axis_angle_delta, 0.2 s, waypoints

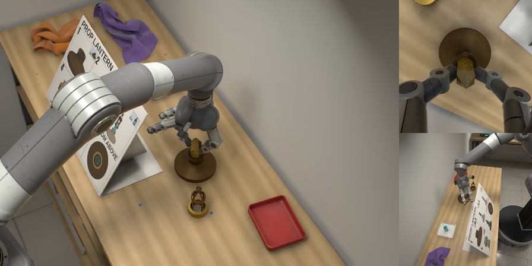R 700 1 101, 0 0 -100, -33 94 0, 23, tips 0 -24 176, 30 125 157, 0 22 179, -30 125 157. Camera -29 -766 1414, 44 46 -77, 75 -66 4

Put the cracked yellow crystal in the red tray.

position: 0.0 0.0 0.0; gripper: 0.7; thumb: 0.0 0.7 -0.3; index: 0.0 -0.7 0.6; middle: 0.0 -1.3 -0.5; ring: 0.0 -0.7 0.6
